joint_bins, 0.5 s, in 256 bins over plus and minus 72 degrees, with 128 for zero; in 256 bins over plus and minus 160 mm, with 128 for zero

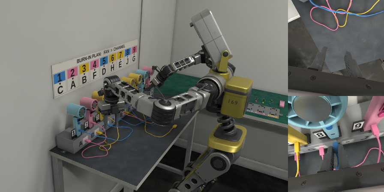R joints 96 51 -110 110 49 -57 74, 546 -211 119, 64 2 -77, 3 -100 0, 11. L joints 100 81 -93 98 92 -97 -15, 396 450 182, 1 0 -100, -53 -85 -1, 42. Torso joints 390. Base. Camera -254 1376 808, 43 -82 -39, -87 -49 6

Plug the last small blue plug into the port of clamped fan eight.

127 125 129 122 129 131 125 13 128 128 128 128 128 128 128 98 128 128 128 128
